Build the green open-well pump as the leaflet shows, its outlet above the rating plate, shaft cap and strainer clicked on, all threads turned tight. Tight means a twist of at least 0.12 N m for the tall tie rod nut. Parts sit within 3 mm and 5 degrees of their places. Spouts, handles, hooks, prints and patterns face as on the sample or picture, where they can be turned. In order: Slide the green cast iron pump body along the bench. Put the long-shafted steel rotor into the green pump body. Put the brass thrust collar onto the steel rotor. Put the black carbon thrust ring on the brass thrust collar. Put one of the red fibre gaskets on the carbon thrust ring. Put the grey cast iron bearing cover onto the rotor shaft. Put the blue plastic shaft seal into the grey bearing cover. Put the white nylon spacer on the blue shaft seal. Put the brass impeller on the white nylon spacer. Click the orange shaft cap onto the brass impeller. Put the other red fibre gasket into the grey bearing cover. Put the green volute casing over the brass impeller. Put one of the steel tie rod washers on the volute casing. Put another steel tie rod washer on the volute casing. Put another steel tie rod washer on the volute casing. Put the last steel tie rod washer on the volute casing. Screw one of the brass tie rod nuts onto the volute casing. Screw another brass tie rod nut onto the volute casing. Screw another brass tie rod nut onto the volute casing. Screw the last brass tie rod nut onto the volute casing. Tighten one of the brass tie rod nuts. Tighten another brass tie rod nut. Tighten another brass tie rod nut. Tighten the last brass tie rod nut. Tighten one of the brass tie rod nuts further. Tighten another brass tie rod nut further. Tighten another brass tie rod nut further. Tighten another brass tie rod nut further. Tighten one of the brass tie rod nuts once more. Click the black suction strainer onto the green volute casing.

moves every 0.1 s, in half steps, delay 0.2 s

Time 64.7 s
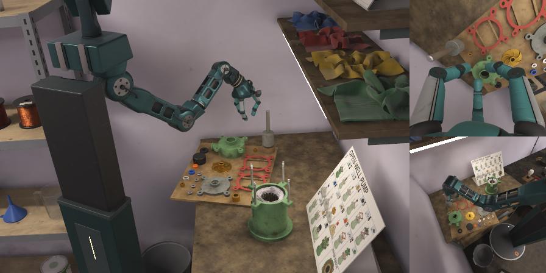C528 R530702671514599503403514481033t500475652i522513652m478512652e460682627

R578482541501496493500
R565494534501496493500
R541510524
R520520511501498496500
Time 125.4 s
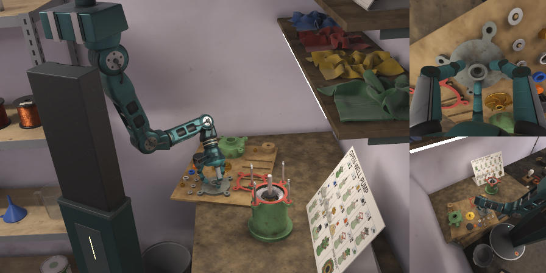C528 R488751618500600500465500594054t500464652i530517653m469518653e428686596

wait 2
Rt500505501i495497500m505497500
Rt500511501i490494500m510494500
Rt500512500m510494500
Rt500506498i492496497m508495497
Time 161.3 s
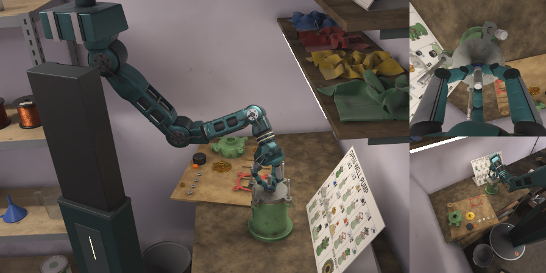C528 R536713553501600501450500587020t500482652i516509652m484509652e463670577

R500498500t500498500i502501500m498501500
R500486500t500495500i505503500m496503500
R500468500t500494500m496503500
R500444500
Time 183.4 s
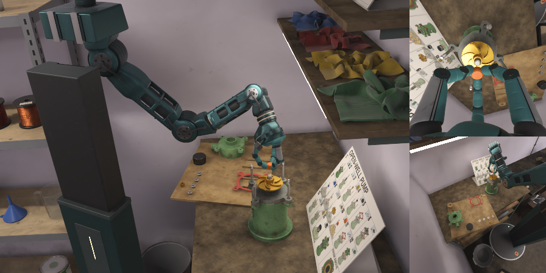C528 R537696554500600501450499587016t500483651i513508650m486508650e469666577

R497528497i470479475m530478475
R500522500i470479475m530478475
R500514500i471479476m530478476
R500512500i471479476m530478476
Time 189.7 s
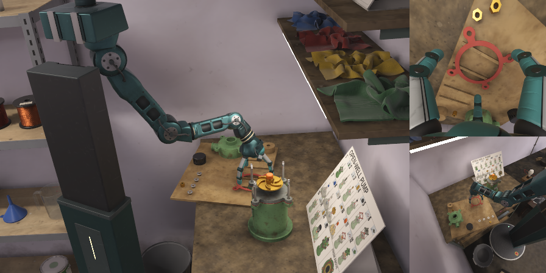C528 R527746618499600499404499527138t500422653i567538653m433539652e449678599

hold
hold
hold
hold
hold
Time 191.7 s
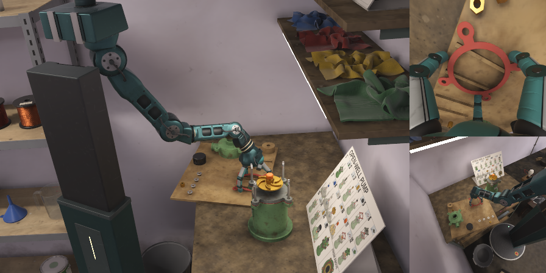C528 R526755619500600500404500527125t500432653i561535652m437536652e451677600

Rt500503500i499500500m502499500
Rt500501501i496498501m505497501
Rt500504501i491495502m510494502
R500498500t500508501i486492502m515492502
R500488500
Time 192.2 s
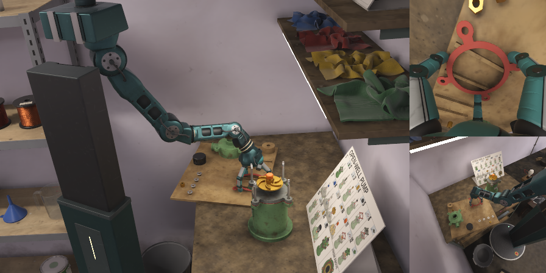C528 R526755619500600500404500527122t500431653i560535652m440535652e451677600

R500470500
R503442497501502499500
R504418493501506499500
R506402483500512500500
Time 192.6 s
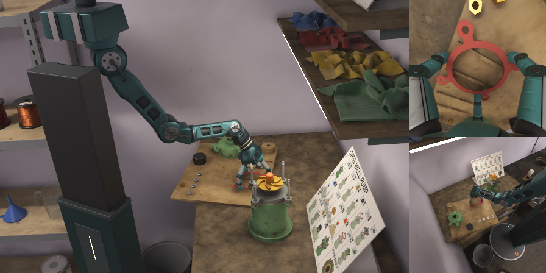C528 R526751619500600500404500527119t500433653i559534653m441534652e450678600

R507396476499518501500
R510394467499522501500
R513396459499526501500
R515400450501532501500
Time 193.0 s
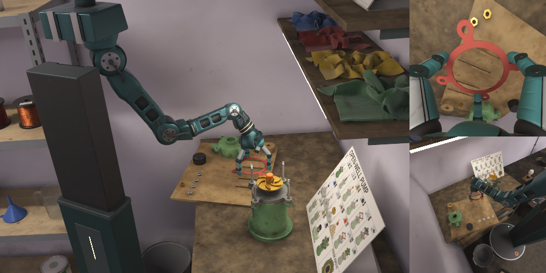C528 R527731615501600500407501536119t500433653i559534653m441534652e448679599

R515404445501536501500
R514412441499538501500
R515422439499538501500
R515432436499538501500
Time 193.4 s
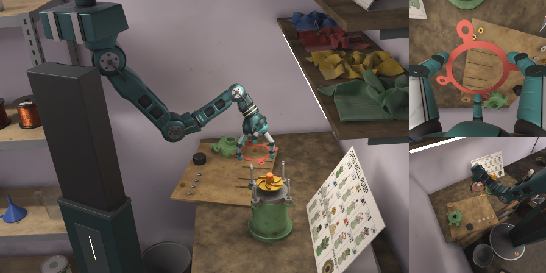C528 R530710604500600501418500557119t500433653i559534653m441534652e455676597

R515440436499536501500
R514448435500536500500
R514456432500538500500
R512464431499538501500
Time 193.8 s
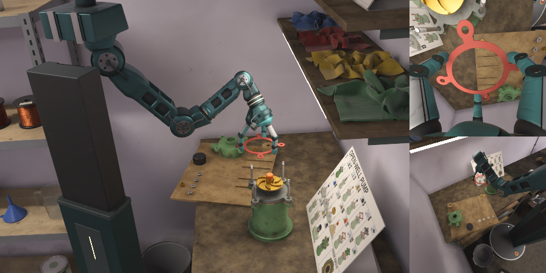C528 R533696591500600500436500577119t500433653i559534653m441534652e464670595

R514470432499538501500
R514478429499538499500
R514484429499538499500
R512490428499536501500
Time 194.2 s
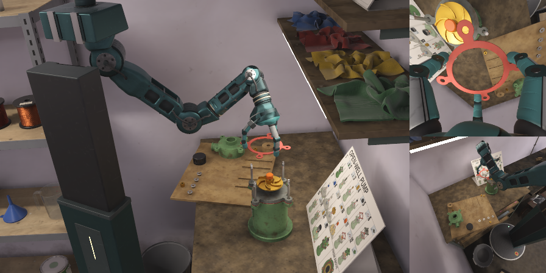C528 R537688575500600500463500593119t500433653i559534653m441534652e472663588

R512498428499536501500
R510508431500534500500
R510516439500530500500
R507524456499522499500
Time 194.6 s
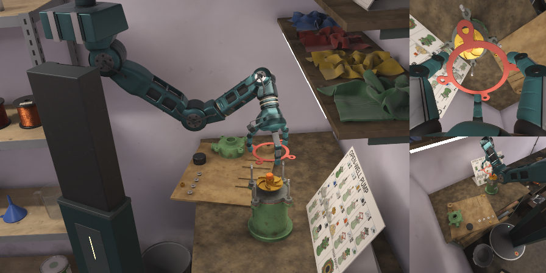C528 R539688562500600500486500599119t500433653i559534653m441534652e477658583

R504526476499512499500
R500520492
R499506499500502500500
R499500501
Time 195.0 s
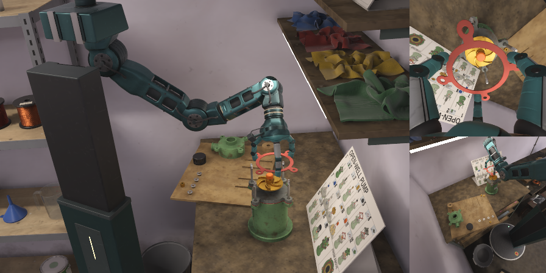C528 R541692553500600500499500600119t500433653i559534653m441534652e478656578

hold
hold
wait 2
R486510500500498500500
R475522500500496500500
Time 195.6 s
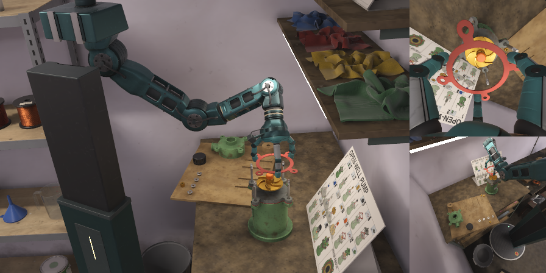C528 R541693553500600500500500600119t500433653i559534653m441534652e478656578

R475532500501496499500
R486532500
R493524499
R499516499
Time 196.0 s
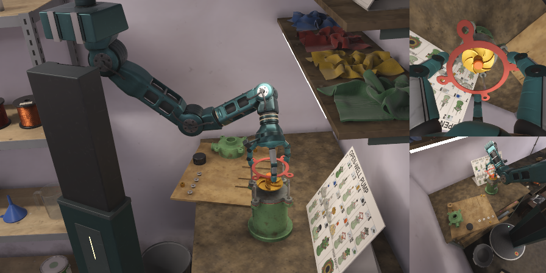C528 R537698553501600501498499600119t500433653i559534653m441534652e474661578

R500512500i487492501m513494501
R500516500i487492501m513494501
R500530500i487492501m513494501
R499548501i487492501m513494501
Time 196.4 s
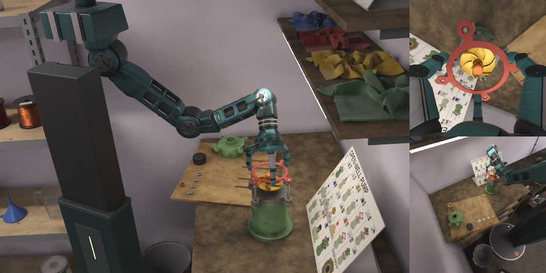C528 R536701553501600501498499600119t500433653i559534653m441534652e473662578

R499560501i487492501m513494501
R501564501i487492501m513494501
R500554500i487492501m513494501
R500538500i487492501m513494501
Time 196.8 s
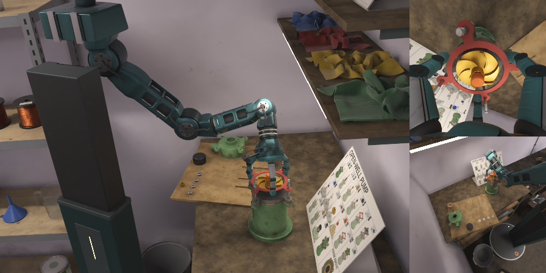C528 R536712553500600501498499600119t500433653i559534653m441534652e471664578

R500520500i487492501m514494501
Ri487492501m513494501
Ri487492501m513494501
Ri487492501m513494501
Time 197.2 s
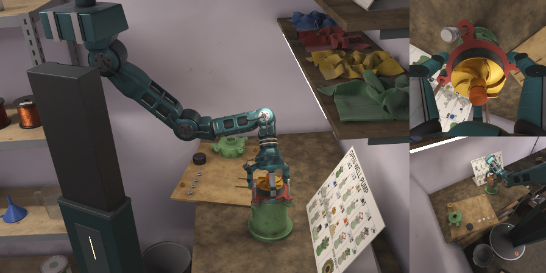C528 R536718553500600501498499600119t500433653i559534653m442534652e470665578

Rt500505501i490494501m510496501
R500502500t500502500i497498500m503499500
Rt500499500i501500500m499500500
R500502500t500498500i501501500m499501500
Rt500498500i501501500m498501500
Rt500498500i502501500m498501500
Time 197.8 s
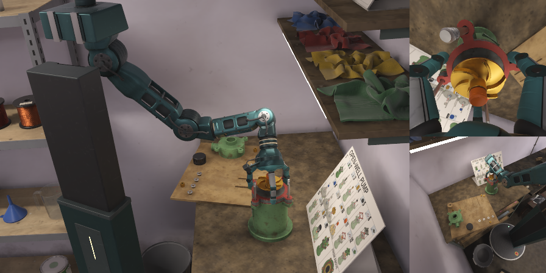C528 R536719553501600501498499600122t500431653i561535652m440534652e470665578

R500498500t500496500i503502500m496502500
R499488501m496502500
R499474501i501500500m496502500
R500456500
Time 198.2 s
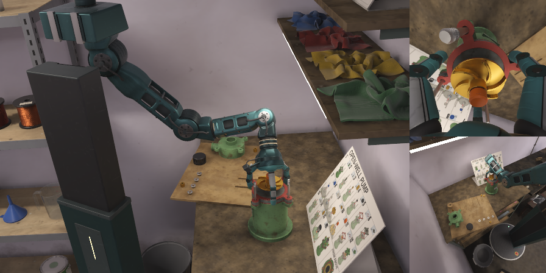C528 R536719553500600501498499600128t500428653i563536652m438536652e470665578

R500442500m499500500
R501428499
R500424500i501500500m501500500
R500432500
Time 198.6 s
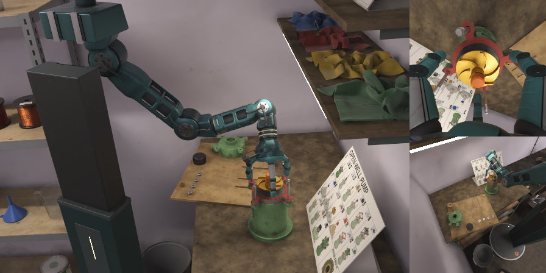C528 R536709553501600501498499600131t500426653i563537652m435537652e471664578

R500446500
R500470500
hold
hold
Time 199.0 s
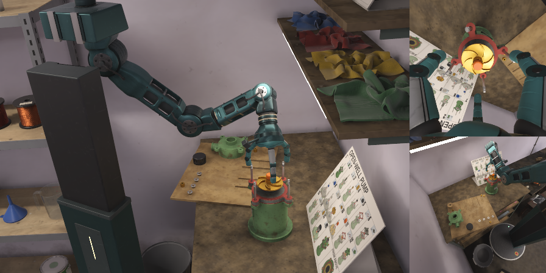C528 R536696553501600501498499600131t500426653i564537652m436537652e474661578

R500500500
R500498503500498500500t500502500i498499500m503498500
R499490516500494500500t500508500i493496500m508496500
R496484535500488500500t500511500i490494500m511494500
R492484562499480499500t500509499i490494500m511494500
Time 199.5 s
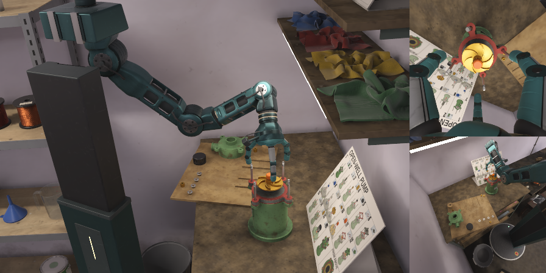C528 R536695554500600501497499600128t500428653i563536652m438536652e474661578

R489488588500474500500t500506499i490494500m511494500
R488494606499472501500t500504500i490494500m511494500
R486498613499470501500t500505500i490494500m511494500
R483502613500470500500t500507500i490494500m510494500
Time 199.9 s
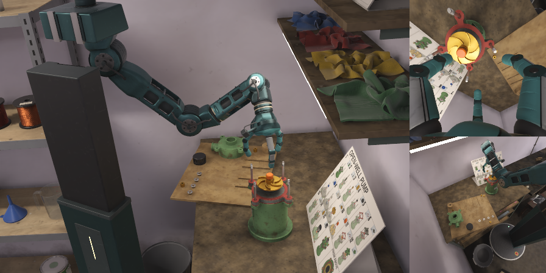C528 R534692571501600500479500598097t500440652i548528652m453527652e471664587

R483502613501472499500t500509500i490494500m509495500
R483502613501474501500t500509500i496498500m504498500
R482502612501476501500t500510500i496497500m503498500
R481502613500478500500t500501500i498499500
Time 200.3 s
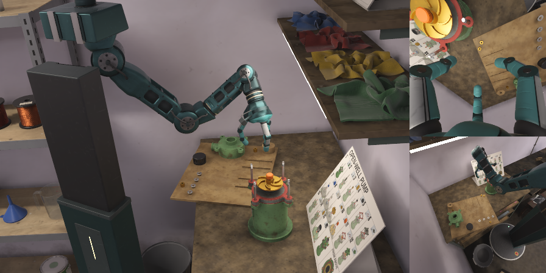C528 R531692592501600500462501592076t500448652i538522652m463521652e468667595

R481504613500480500500t500503500i493496499m507496499
R481502613501480501500t500502500i499499500m501500500
R479502612501482501500t500505500
R478502613501482499500t500505500
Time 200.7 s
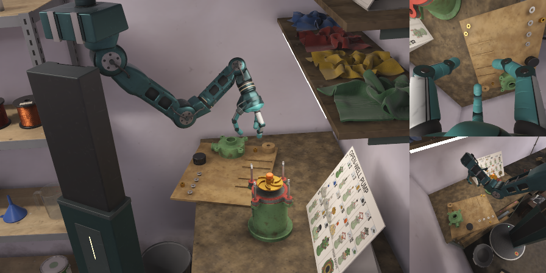C528 R526693618500600499446501584064t500455652i533519652m467519652e463666609

R476502612501484499500t500502499i497498499m503498499
R476502612500486500500t500502500i501500500m499500500
R476502612501488501500
R476502612501490501500
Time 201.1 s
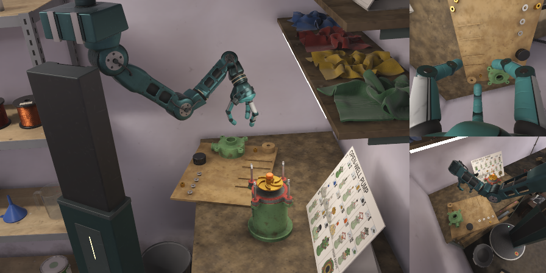C528 R522693639501600500437501578062t500459652i533519652m467519652e461664618

R475502610501492501500
R472504610501494499500
R471506609501494499500
R474510603
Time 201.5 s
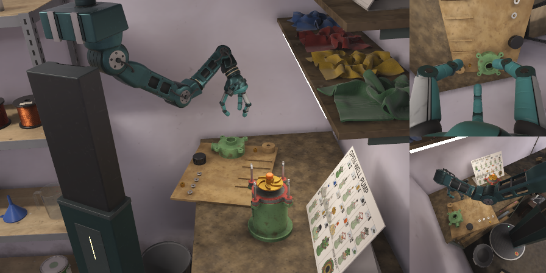C528 R516694662500600499432500573064t500460652i535520652m465520652e460657630

R475512591501498501500
R483518565
R489520540
R494514517
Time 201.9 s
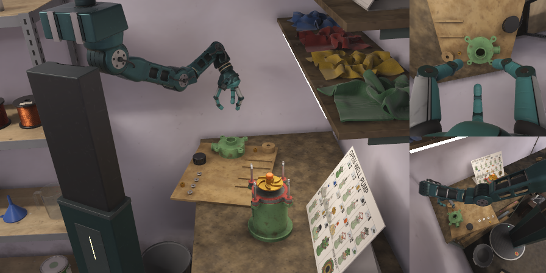C528 R510696683500600500430500572064t500460652i535520652m465520652e458646643

hold
R501500499
hold
hold
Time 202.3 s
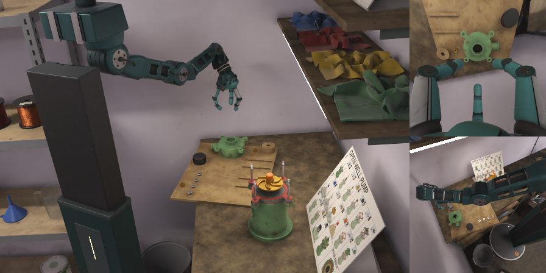C528 R509698686500600500430500572064t500460652i535520652m465520652e457641646

R500506500e500508500
R500518500e500520500
R500532500e500534500
R500544500e500542500
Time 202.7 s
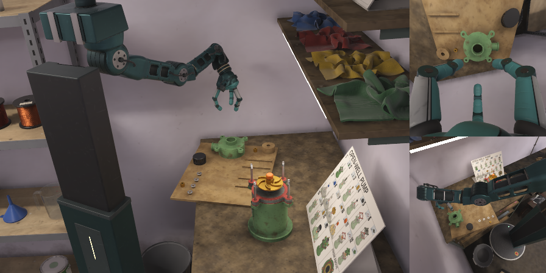C528 R509699686500600500430500572064t500460652i535520652m465520652e458642646

R500554500e500544500
R500554500e500544500
R500550500e500544500
R500544500e500544500
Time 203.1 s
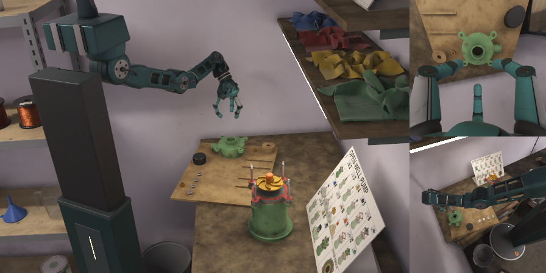C528 R509709686500600500430500572064t500460652i535520652m465520652e457650646

R500542500e500544500
R500542500e500544500
R500542500e500544500
R500542500e500544500
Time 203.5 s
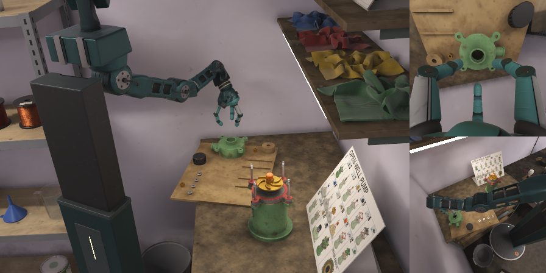C528 R509719686500600500430500572064t500460652i535520652m465520652e457659646

R500542500e500544500
R500544500e500544500
R500542500e500544500
R500540500e500544500
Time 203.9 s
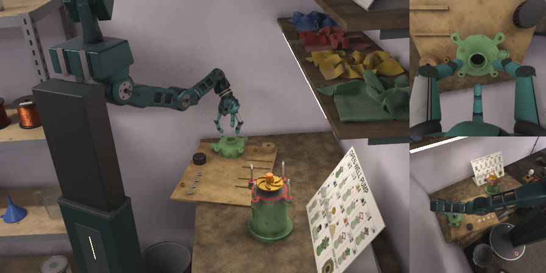C528 R509728686500600500430500572064t500460652i535520652m465520652e457669646

R500530500e500544500
R500516500e500528500
hold
hold
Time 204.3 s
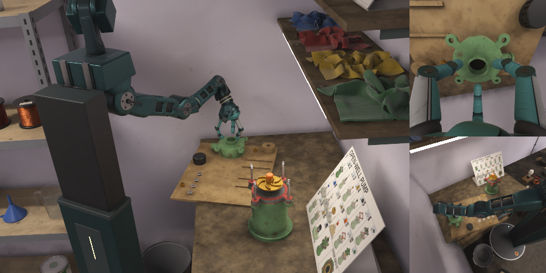C528 R509736686500600500430500572064t500460652i535520652m465520652e457678646

hold
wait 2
R500502500
hold
hold
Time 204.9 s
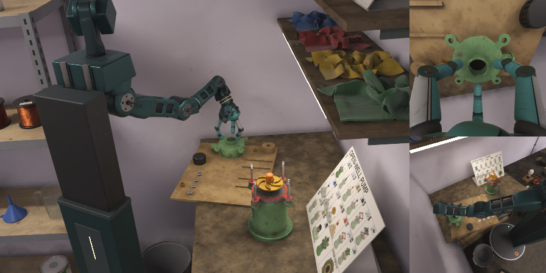C528 R509736686500600500430500572064t500460652i535520652m465520652e457679646

hold
R499512499
R499526499
R499530499
R500526500
R500518500
